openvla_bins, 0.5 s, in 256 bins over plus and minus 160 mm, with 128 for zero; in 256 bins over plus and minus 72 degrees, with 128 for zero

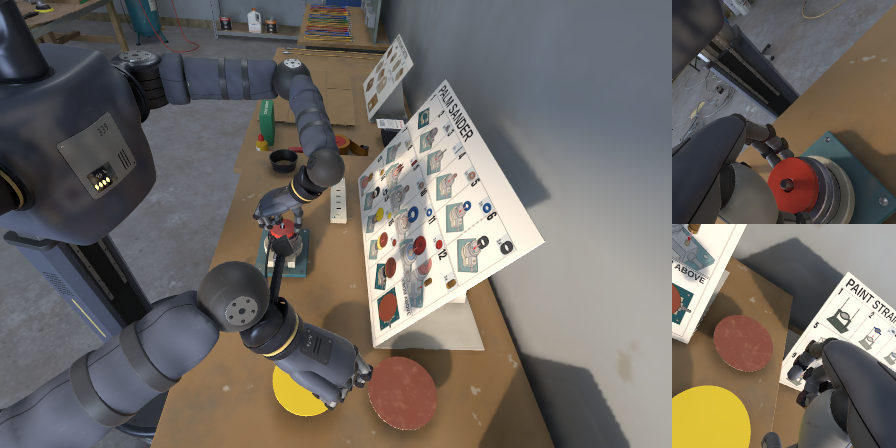R -14 223 490, -6 71 70, 98 19 -10, 38, tips 15 11 114, 15 84 115, 6 43 74, -10 40 66, -21 39 59. L -131 4 798, -6 71 70, 98 16 -8, 51, tips 15 -9 125, 24 -74 125, 6 -75 125, -10 -43 56, -22 -41 51. Base. Camera 656, 6 -71 -70

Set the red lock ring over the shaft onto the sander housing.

128 128 128 128 128 128 101 128 128 128 128 128 128 128 128 128 128 128 128 128 128 128 132 129 128 129 119 119 159 128 149 129 129 117 129 128 116 130 128 128 128 128 128 128 128 128 128
